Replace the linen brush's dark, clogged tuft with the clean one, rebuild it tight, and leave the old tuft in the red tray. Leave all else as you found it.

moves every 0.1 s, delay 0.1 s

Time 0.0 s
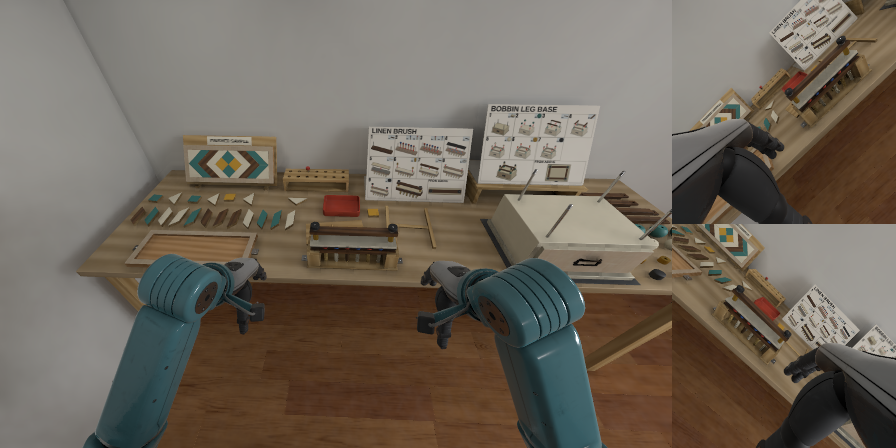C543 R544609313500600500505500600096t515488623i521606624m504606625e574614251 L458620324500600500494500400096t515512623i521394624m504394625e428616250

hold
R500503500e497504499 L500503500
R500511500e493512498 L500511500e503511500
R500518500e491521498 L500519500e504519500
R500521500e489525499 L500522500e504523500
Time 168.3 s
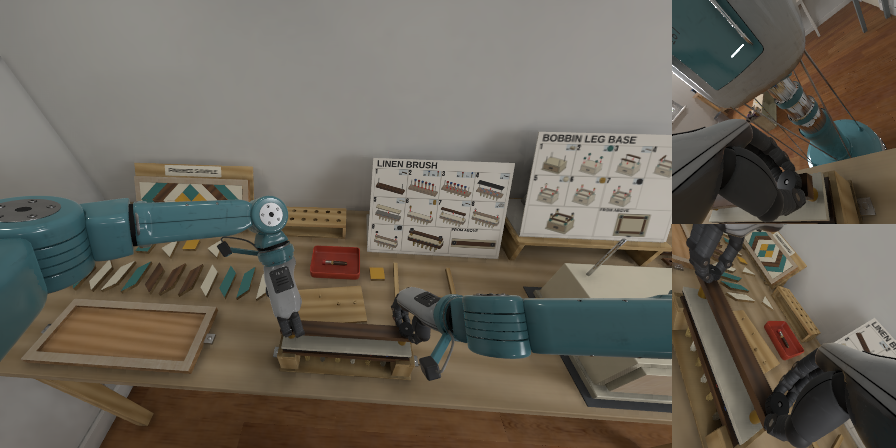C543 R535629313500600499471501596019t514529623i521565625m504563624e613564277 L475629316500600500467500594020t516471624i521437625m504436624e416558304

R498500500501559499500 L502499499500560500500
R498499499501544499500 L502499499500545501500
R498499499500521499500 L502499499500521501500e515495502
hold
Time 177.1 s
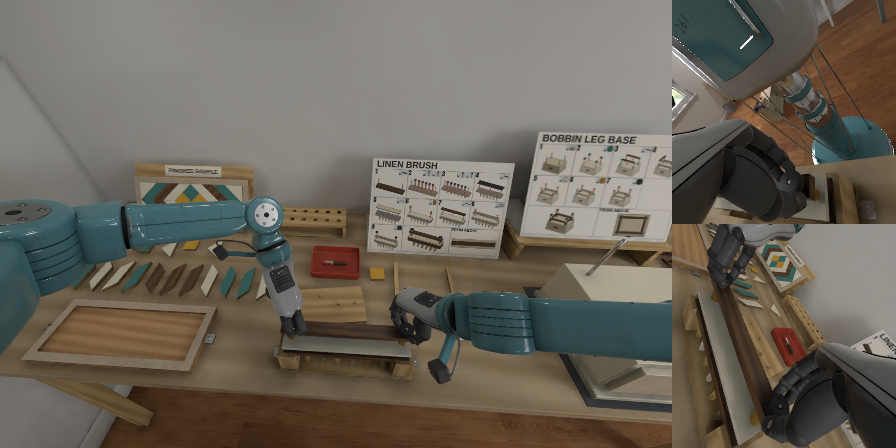C543 R535629313500600500453500588023t515527624i521565626m504565626e616564274 L476629316500600500450500587023t515473625i521434626m504435626e412558302

R500500500500527500500t501513496i500491497m500497498e486514510 L500500500500527500500t501486496i500509497m501503498e523497509
R501500500500536500500t502518495i499488496m500495498 L501500500500536500500t501481494i499512496m500504498
R501500500500541500500t502510497i499493497m500496498 L501500500500541501500
R501500501500542499500e467523517 L501500500500542501500t498483495i499513496m500504499e532496508
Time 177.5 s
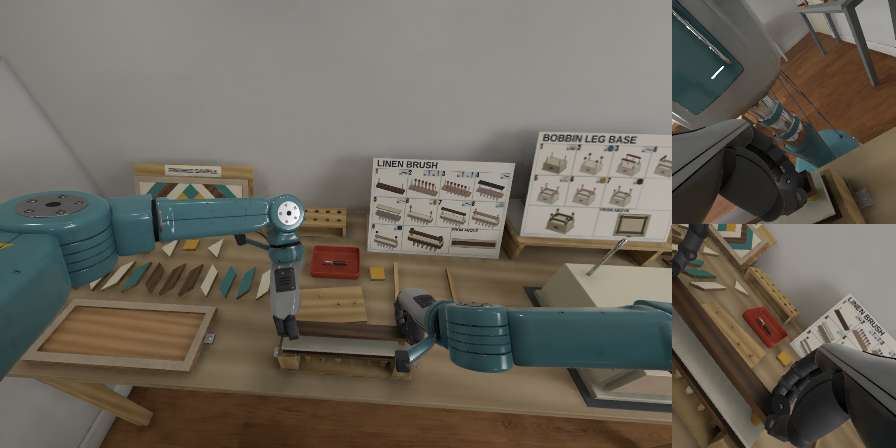C543 R534628312499600500494500600020t513529623i522563625m504565625e611570277 L476629316500600500490500600019t519470624i521435625m504437624e421558305

R502500501500542499500t506511497i499493498m500495498 L500499500500542501500t496484495i500514496
R502499500500540499500t506514496i499492497 L500499500500539501500t494484495
R502499499500526499500t507516496i499491497m500494498 L500499500500525501500m501502499
L500499499500510500500
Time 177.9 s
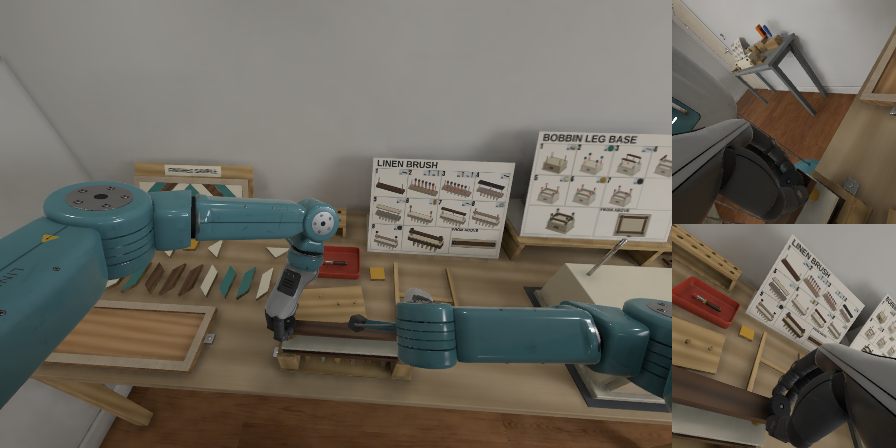C543 R534628313499600500549501587019t512529623i522563625m504565625e596580283 L476629316500600499546501589018t520470624i521435625m504438624e432556307

Rt508515496 Lt492484495
hold
R500500500500500500500 L500500500
hold
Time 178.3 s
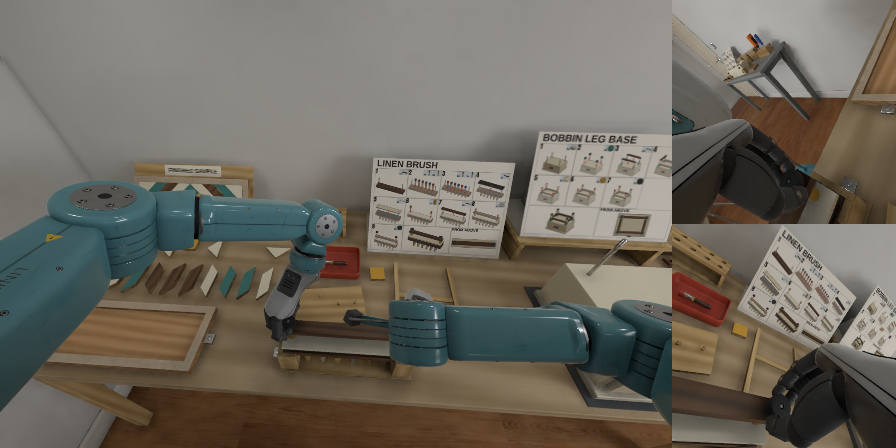C543 R534628313499600500552500585019t512530623i522563625m504565625e594581283 L476629316500600500549500587018t520470624i521435625m504438624e433556307

Lt491484495
Rt509515495i498490497
Rt508513497i498492498m501495499
R501500499500497500500t503505499i499497499m500498499
R503499499500493499500t500499500i501500500m500500499 Lt490484494i500513496
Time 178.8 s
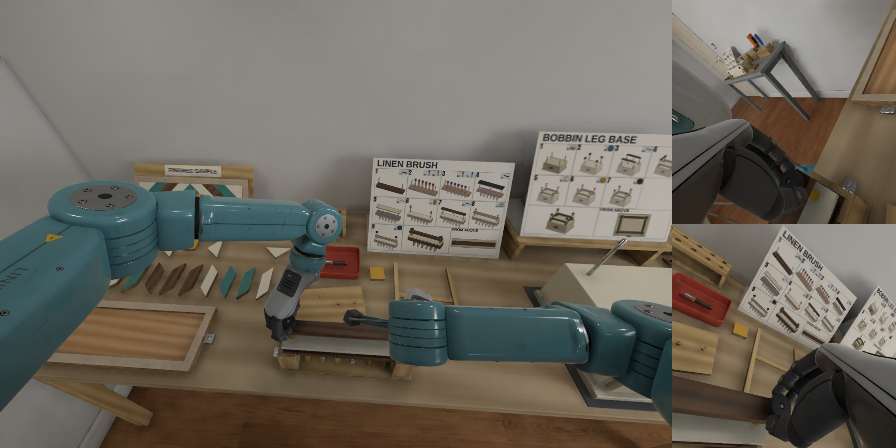C543 R534628313499600500552500586019t512530623i522563625m504565625e594581283 L476629316500600500548500587018t519470624i521435626m504438624e433556307

R503499499500489499500t500499500i500501500m500501500
R502499500500483500500t500499500i500502500m500502500
R501499500500468500500t500498500i500502500m500503501
R501499500500452500500t499498500i500502500m500503500e540471484
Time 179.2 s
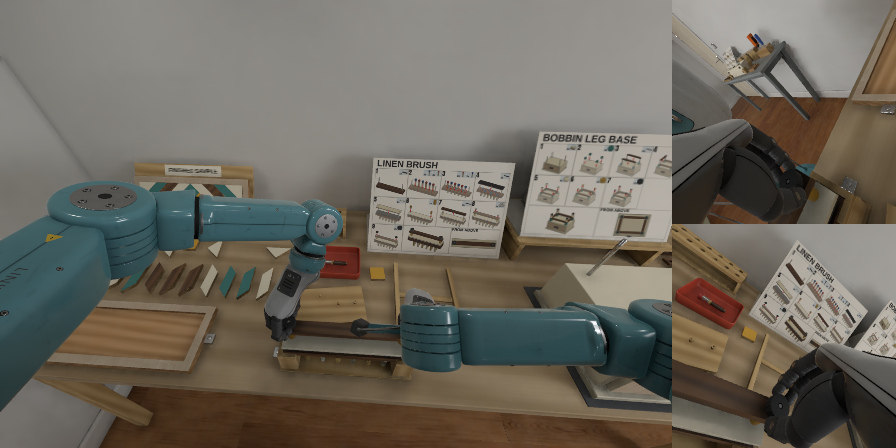C543 R535628313500600500537500593023t513527624i523565625m504566625e599579282 L476629316500600500548500587019t517470624i522436626m504437624e433556307

R501500500500443500500
R500501499500442501500
R500500499500460501500t501499500i499502500m500501500e523475487
R500498501500483501500t502499500i499502500
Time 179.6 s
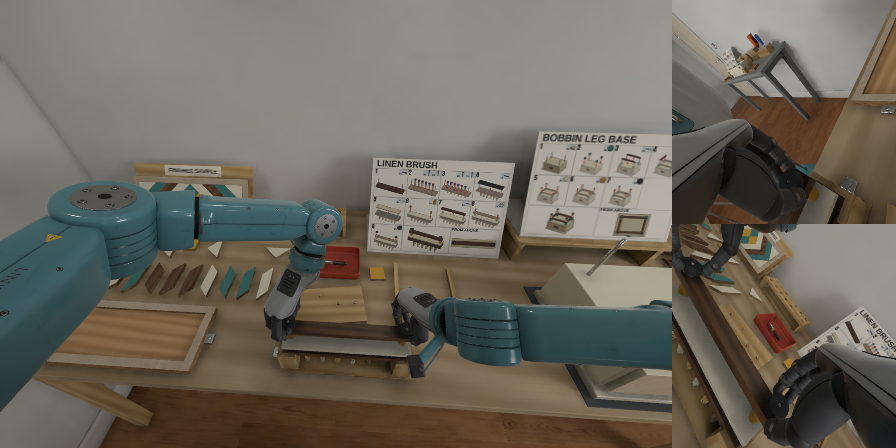C543 R535629312501600500463501593027t512525624i523567625m504569625e614567274 L476629316500600500548500588019t517470624i522436626m504437624e433556307

R499499500500496501500t503499500i499502500
R500500500
hold
Ri500499500m500499500
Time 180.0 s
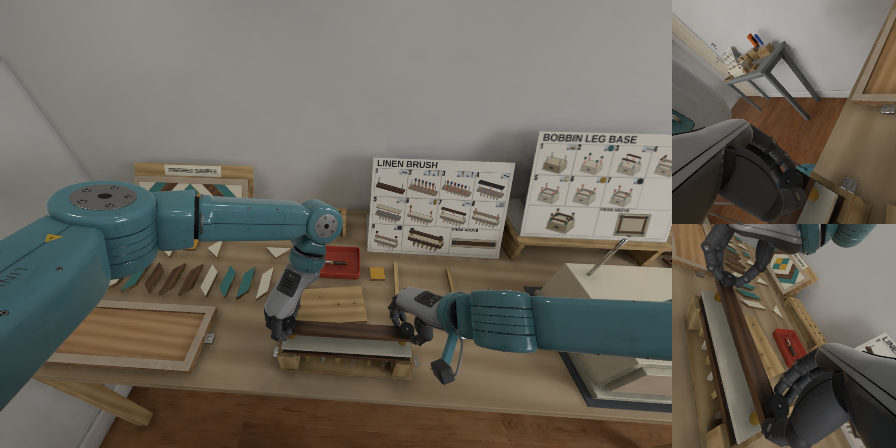C543 R535628313500600500449500586030t515524624i522569625m504569625e617563273 L476628316500600500548500587019t517470624i522436626m504437624e433556307

R500500500500501500500t500504500i500495500m500496500
R500500500500504500500
R500500499500508500500i500495500m500496500
R500500499500514500500t500498500i499500500m500496500
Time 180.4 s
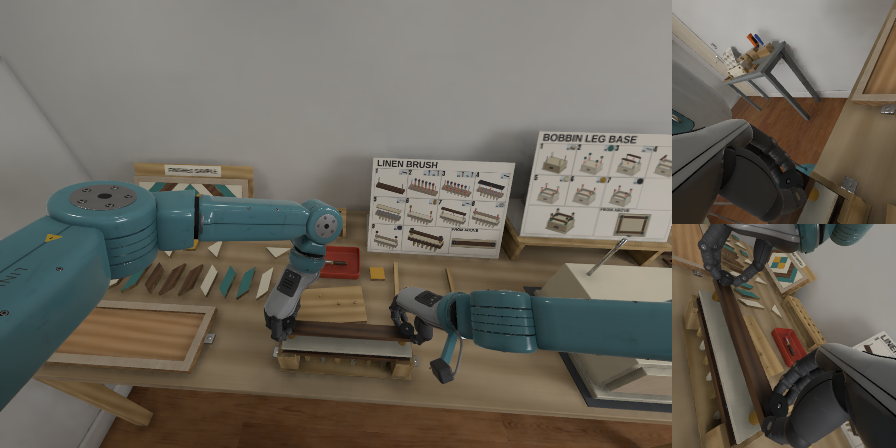C543 R535628313500600500451500587025t515526624i522566625m504566625e616564273 L476629316500600500548500587019t517470624i522436626m504437624e433556307

R500500500500524500500t501504499i499497499m501500500
R500500500500535500500t502511498i499492498m500498499
R500500500500540500500t502518495i500488496m500496498e471522517
R500500500500542499500t502511497i500491497m500497498
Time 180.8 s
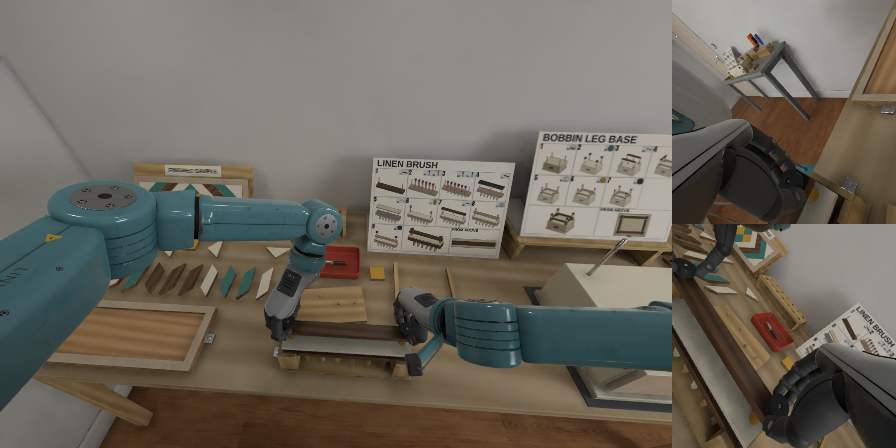C543 R535628313500600500483500599022t514528624i521565625m504565625e611570276 L476629316500600500548500587019t517470624i522436626m504437624e433556307

R501500500500542499500t504511497i499491497
R501500500500541499500t507513497i498491497m500496499
R501500499500528499500t509515496i498490497e474514508
R500500499500512499500t511515496
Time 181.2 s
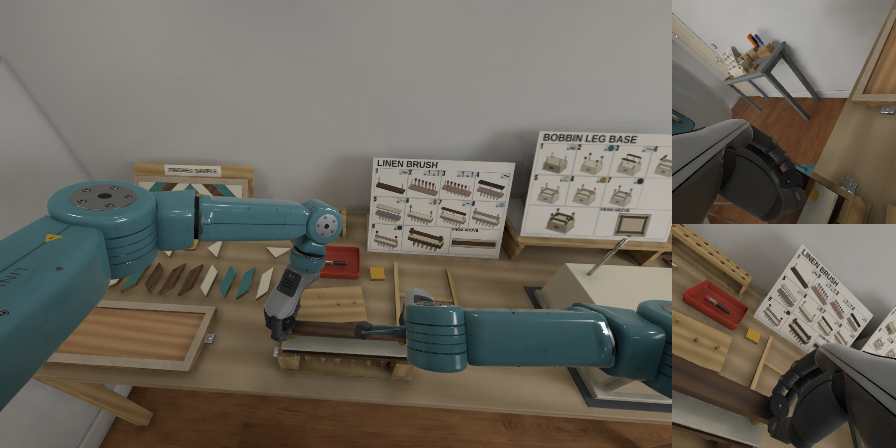C543 R535628313499600500543500591019t509529623i522563625m504564624e597580282 L476628316500600499548501587019t517470624i522436626m504437624e433556307

hold
R501500500t512515496
Lt494487496i499511497
R501500500500501500500 L501499499500498500500t497494499i500505499m500501500
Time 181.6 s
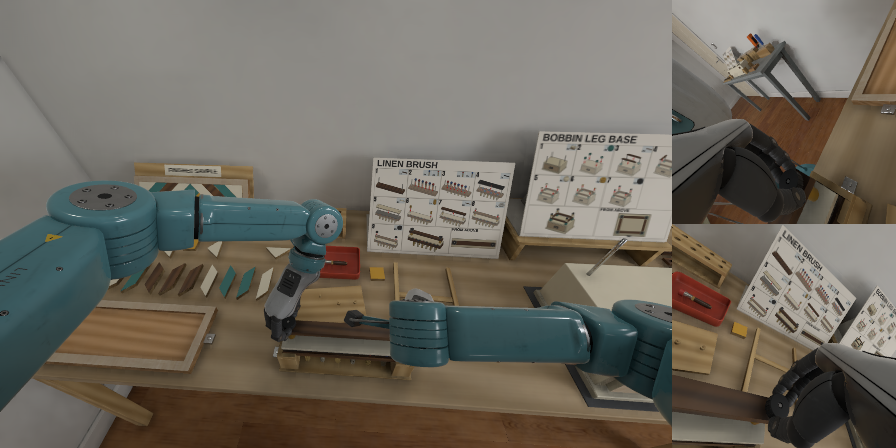C543 R535628313500600500551500586019t509530623i522564625m504564624e594581283 L476629316500600500548500587019t517470624i522436626m504437624e433556307

L501499499500494500500t500501500i500499500m500499500
Rt512515496i498489497 L500499500500488500500i500499500
L500499500501483500500t499501500i500498500m500498500
L500499500501469500500t499501500i500498500m500497500
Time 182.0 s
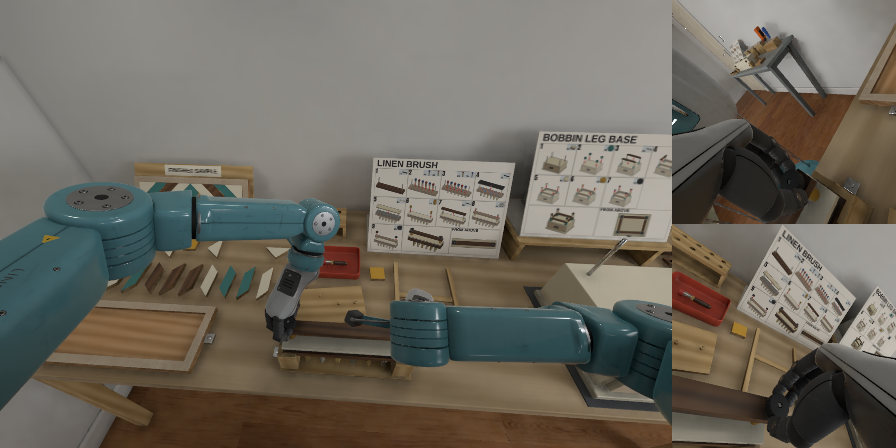C543 R535628313500600500552500586019t511529623i522564625m504563624e594581283 L476628316500600499540501592022t518472624i522434626m504436625e432557307

Rt512516495 L500499500500452500500t500503500i500497500m500496500e468503493
L499501500500443499500
L499501500500443499500t500502499e453502486
L499501500499460499500m500499500
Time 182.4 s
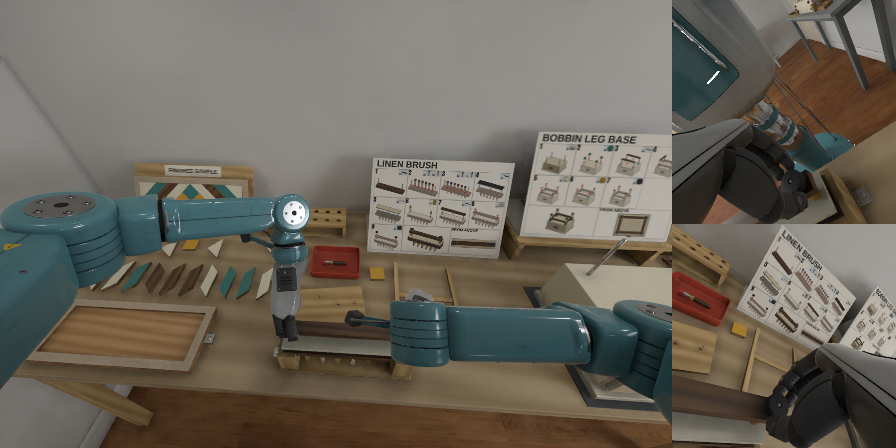C543 R535629313500600500551500586019t512529623i521564625m504563624e594581283 L476628316500600500479499598028t517475624i522431626m504432625e420559304

R500500500 L500500500499483499500t499501500i499499499
Rt512515496i499488496m500498499 Lm500499501
L501500500500500500500t499500501i499500500
hold
